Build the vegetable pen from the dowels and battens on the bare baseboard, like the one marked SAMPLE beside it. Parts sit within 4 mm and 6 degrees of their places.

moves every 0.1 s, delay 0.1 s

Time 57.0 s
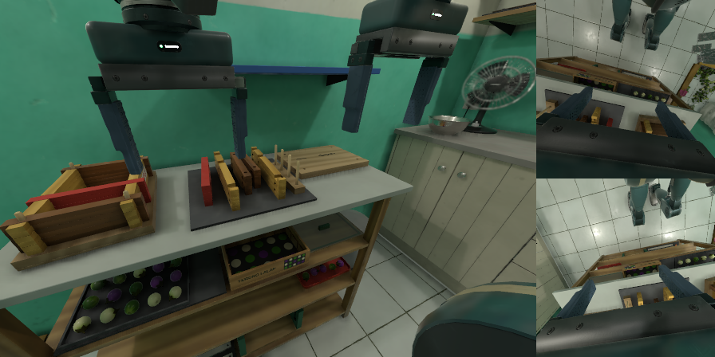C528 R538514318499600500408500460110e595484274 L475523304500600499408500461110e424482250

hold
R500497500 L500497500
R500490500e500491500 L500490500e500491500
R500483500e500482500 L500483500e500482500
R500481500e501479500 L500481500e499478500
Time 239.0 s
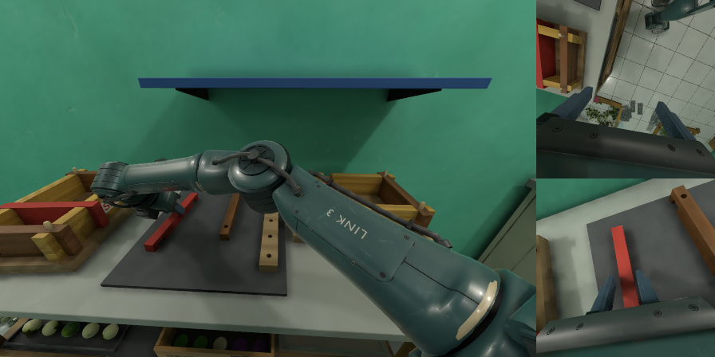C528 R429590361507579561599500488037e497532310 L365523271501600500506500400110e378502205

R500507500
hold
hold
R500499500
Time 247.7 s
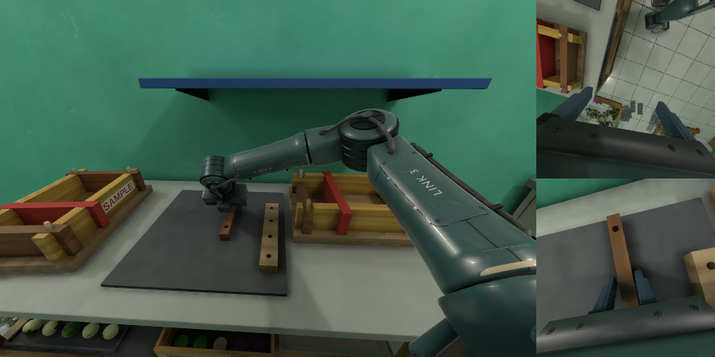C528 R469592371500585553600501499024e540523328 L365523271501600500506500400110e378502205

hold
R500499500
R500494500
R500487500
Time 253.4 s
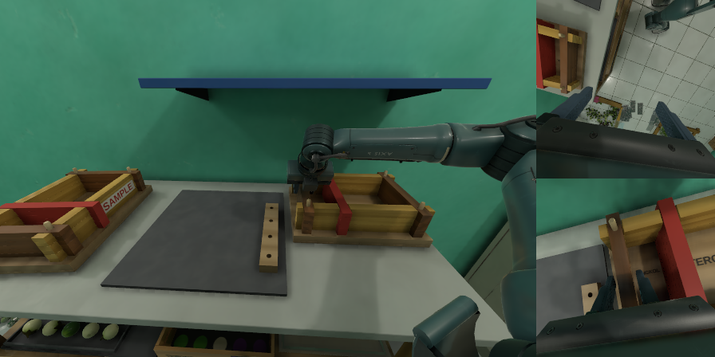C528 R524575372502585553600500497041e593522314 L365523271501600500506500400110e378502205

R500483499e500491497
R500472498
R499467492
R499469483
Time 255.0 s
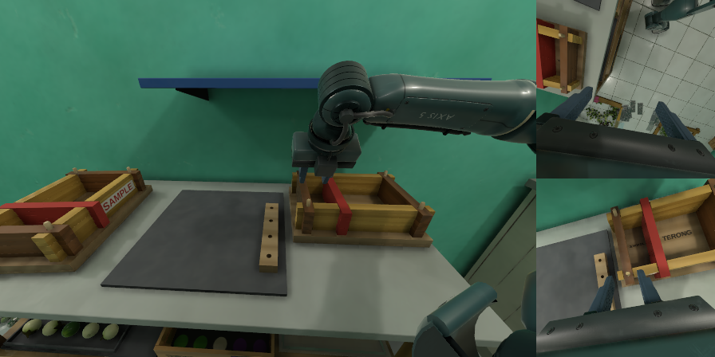C528 R523551345502585553600500496041e596512307 L365523271501600500506500400110e378502205

hold
hold
hold
hold
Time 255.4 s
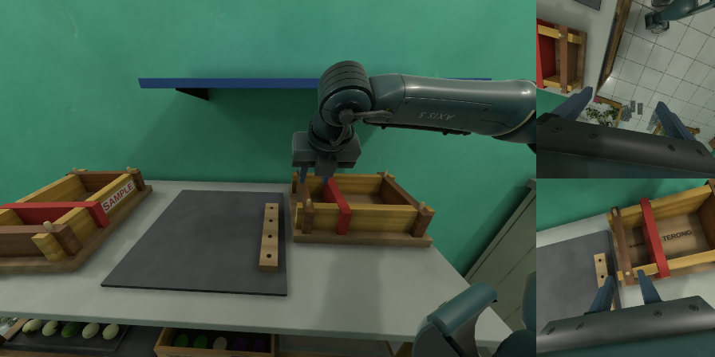C528 R523551345502585553600500496041e596512307 L365523271501600500506500400110e378502205

done
